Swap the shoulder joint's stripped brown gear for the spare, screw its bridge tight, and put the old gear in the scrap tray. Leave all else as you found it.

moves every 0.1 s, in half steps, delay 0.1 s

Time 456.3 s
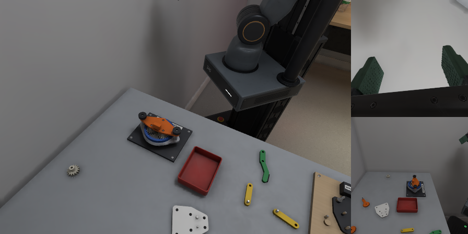C547 R498558452434573483525500403094e614517448

hold
B500500506
B500500520
B500500540
R500500498 B500500555
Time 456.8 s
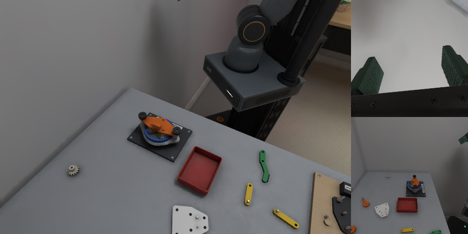C547 R499558447435573479530500405094e614517450

B500500560
B500500555
B500500541
B500500522
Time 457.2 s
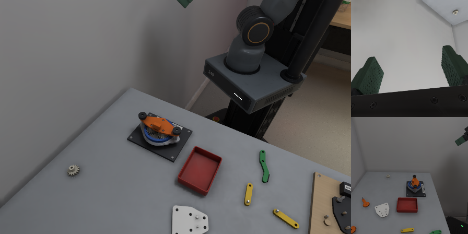C547 R502558433439573470544500410094e615517454

B505500512
R500500502 B515500519
B528501538
B539502556
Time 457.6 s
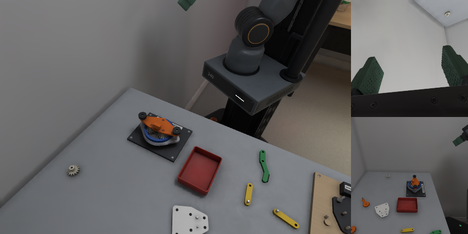C547 R499558424441573466550500414094e611517452

R498500496 B545503564
B545503563
B540502555
B530501540
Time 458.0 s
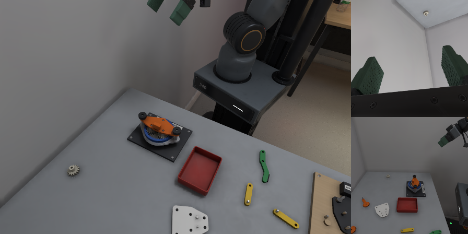C547 R493558397448573456565500424094e598517445

B516500521
R502498504
R502498506
hold
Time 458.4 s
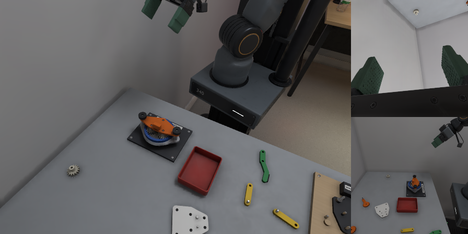C547 R492558391449573454568500426094e595517443

hold
hold
hold
R500502500
R500504500
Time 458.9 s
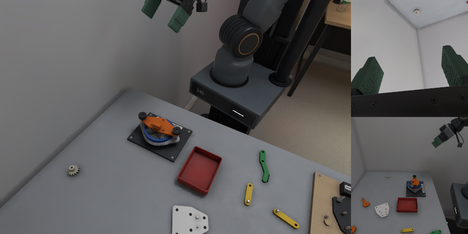C547 R492558391449573454568500426094e595517443

R500504500
hold
hold
hold
R495514490506494494460
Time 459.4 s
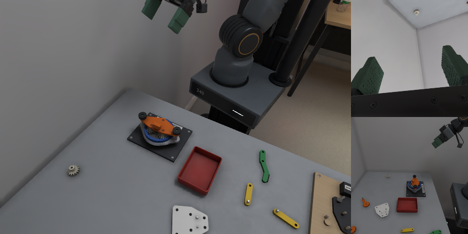C547 R492559391449573454568500426094e595517443

R490528477513486489460
R482542469519482483460
R480548466521480484500
R481552464523480484466
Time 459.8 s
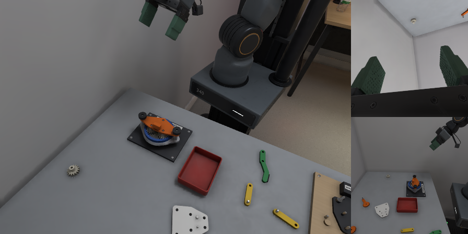C547 R489565387460581457574501433080e583511440

R479556464523478484500
R480560466523478484500
R480564466523478486500
R483566465525478486500
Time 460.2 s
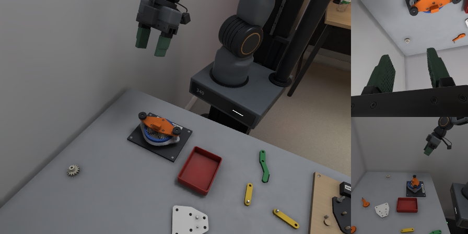C547 R485577379476592467584502446050e565507433

R483570465525478486500
R484572467523478488500
R488576469523478488500
R492578469525478488500
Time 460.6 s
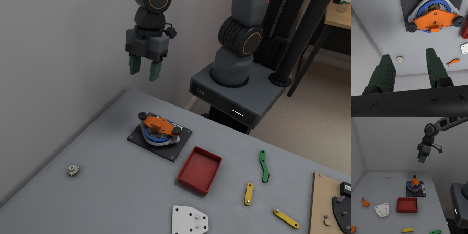C547 R481591372490598482592502460050e547508421

R494580469525478490500
R498572476521480492500
R499558482515484493500
R499532490508492497500
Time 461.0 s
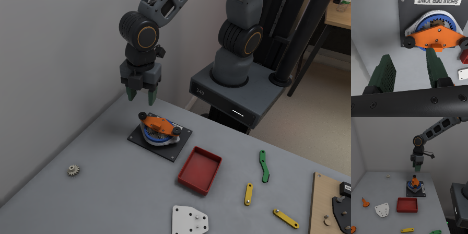C547 R480607367499600498597500475050e535513410

hold
hold
hold
R500500500500500500500
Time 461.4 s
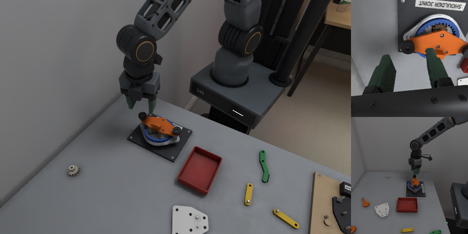C547 R480610366500600500597500477050e534514409

hold
R500504500500500500485
R498522500
R496540502
R496542502
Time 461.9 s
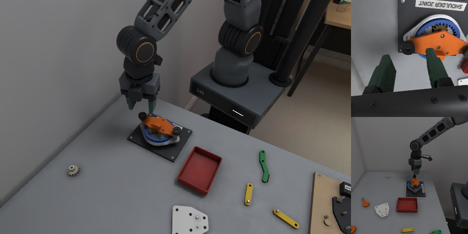C547 R479612366500600500597500477050e532515408

R498536502500500502500
R500530500
R500526500
R500516500
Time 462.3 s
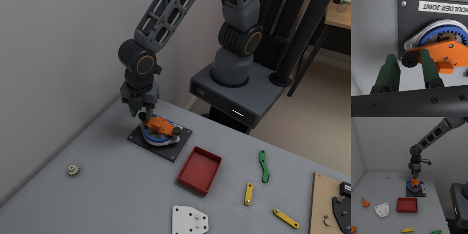C547 R479620366499600500597501477035e529517405

hold
hold
hold
R500498500500498500484
hold
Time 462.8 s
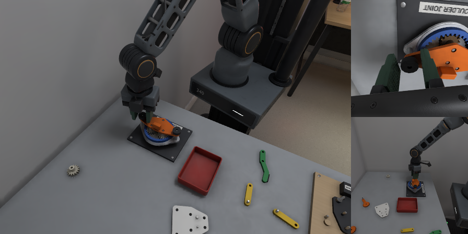C547 R479621366499600500597501478035e529517405

R500500500500498500500
R500500500500490500500
R500500500500452500500
R500500500500412500500
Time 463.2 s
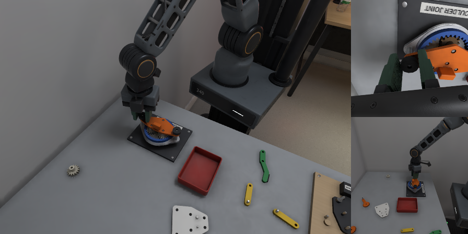C547 R479621366499600500600501491024e529517405

R500500500500390500500
R500500500500384500500
R500500500500384500493
R500500500500384500504
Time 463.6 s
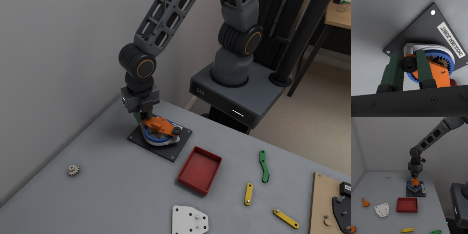C547 R479621366499600500582501558023e529517405

R502500500500384500500
R502500500500386500500
R502500500500386500500
R502500502500384500500
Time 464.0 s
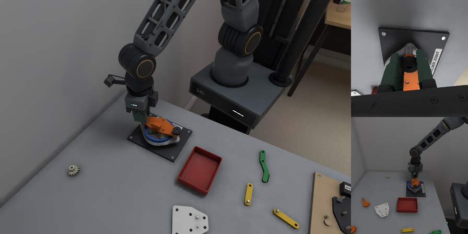C547 R479621365499600500503500600023e529517405

R502500502500384500500
R502500502502384500500
R502500502502384500500
R502500502502384500500
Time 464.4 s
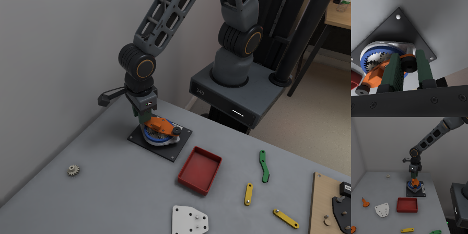C547 R479621365499600500428500569023e529517405

R502500502502384500500
R502500504500386500500
R500500504500386500500
R500500504502384500500
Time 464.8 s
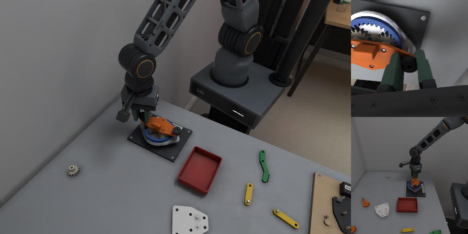C547 R479621365500600500400500494023e529517405

R500500504502384500500
R500500504500384500500
R500500504500386500500
R500500504500386500500
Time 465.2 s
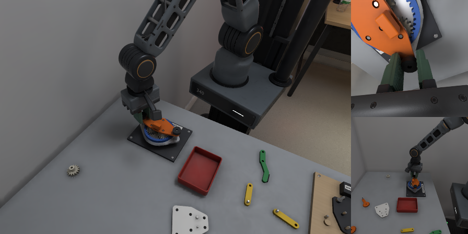C547 R479621365500600500429500429023e529517405

R498500502500384500500
R498500502500384500500
R498500502500384500500
R498500502500392500500
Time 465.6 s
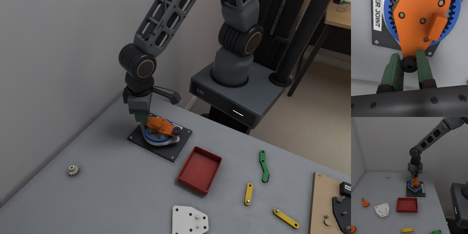C547 R479621366500600500515500401023e529517405

R498500502500432500500
R498500502500472500500
hold
hold
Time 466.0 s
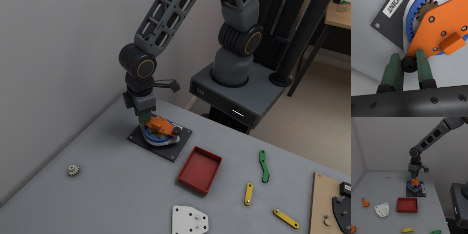C547 R479621366500600501545501411023e529517405

R498500502500502500515
R498500500500502500511
hold
hold
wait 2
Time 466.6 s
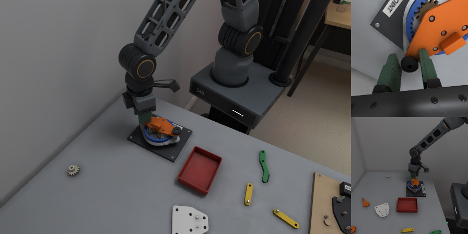C547 R479621366500600501544501410034e529517405

R500498502500508500500
R500500502500546500500
R500500500500588500500
R500500500500612502500
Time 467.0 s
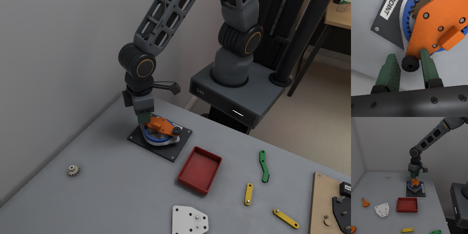C547 R479621366500600500514500401034e529517405

R500500500500616502500
R500500500500616500500
R500500500500616500500
R500500500500616500500
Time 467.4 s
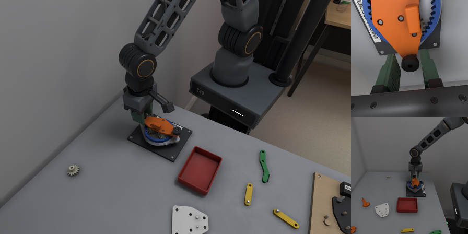C547 R479621366499600500445500417034e529517405

R500500500500616500500
R500500500500616500500
R500500500500616500500
R500500500500616500500
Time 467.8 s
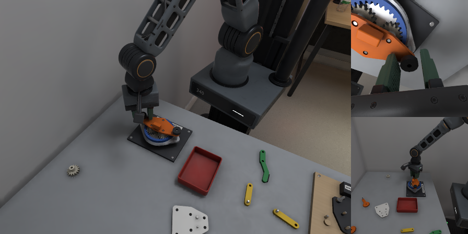C547 R479621366499600500400499496034e529517405

R500500500500616500500
R500500500500616500500
R500498500500616500500
R500500500500616500500
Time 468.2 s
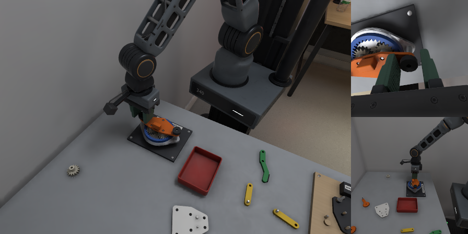C547 R479621366499600500430499571034e529517405

R500500500500616500500
R500500500500616500500
R500500500500616500500
R500500500500616500500
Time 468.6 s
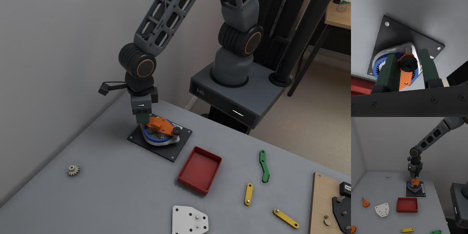C547 R479621366499600500505500600034e529517405

R500500500500616500500
R500500500500616500500
R500500500500616500500
R500500500500616500500
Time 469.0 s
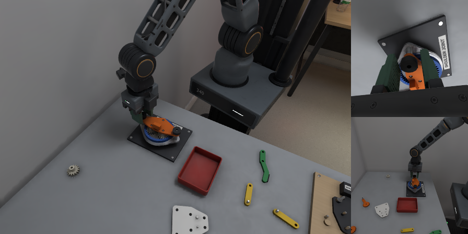C547 R479621366500600500577500563034e529517405

R500500500500616500500
R500500500500616502500
R500500500500616502500
R500500500500616500500
